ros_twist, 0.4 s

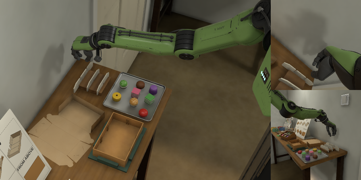R 593 -511 939, -7 -25 -97, 87 -49 6, 18, tips 15 31 124, 23 63 125, 7 64 125, -10 40 66. Base. Camera 635 661 2074, -15 -65 -75, -99 13 8

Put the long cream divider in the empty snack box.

twist: {linear: {x: 0.000, y: -0.001, z: -0.093}, angular: {x: 0.00, y: 0.00, z: 0.00}}
gripper: {position: 0.018}
thumb: {thumb_x: 0.000, thumb_y: 0.000, thumb_z: 0.000}
index: {index_x: 0.000, index_y: 0.000, index_z: 0.000}
middle: {middle_x: 0.000, middle_y: 0.000, middle_z: 0.000}
ring: {ring_x: 0.000, ring_y: 0.000, ring_z: 0.000}
cmd_vel: {linear: {x: 0.000, y: 0.000}, angular: {z: 0.000}}
